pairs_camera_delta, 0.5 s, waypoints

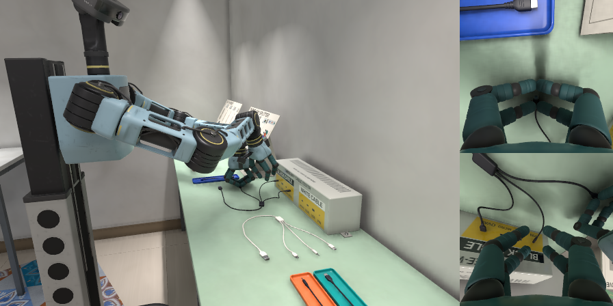R 135 76 1110, 34 83 45, -60 -18 78, 19, tips 19 -18 131, 19 17 131, -19 18 131, -19 -17 131. L 38 137 1212, 3 97 24, 99 -7 14, 0, tips 19 6 109, 19 -7 109, -19 -8 110, -19 8 110. Base. Camera 430, -3 -97 -25

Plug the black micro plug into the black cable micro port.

R: position x=-62 y=+18 z=+0 rotation rx=+0.4 ry=-29.0 rz=-7.9 grip=+1 thumb thumb_x=+0 thumb_y=+0 thumb_z=-1 index index_x=+0 index_y=+1 index_z=+0 middle middle_x=+0 middle_y=+0 middle_z=+0 ring ring_x=+0 ring_y=+0 ring_z=+0 | L: position x=+9 y=-25 z=-12 rotation rx=+0.3 ry=+8.6 rz=+2.2 thumb thumb_x=+0 thumb_y=-2 thumb_z=-1 index index_x=+0 index_y=+3 index_z=-1 middle middle_x=+0 middle_y=+4 middle_z=-2 ring ring_x=+0 ring_y=-4 ring_z=-2 | base forward=+0 left=+0 turn_left=+0.0
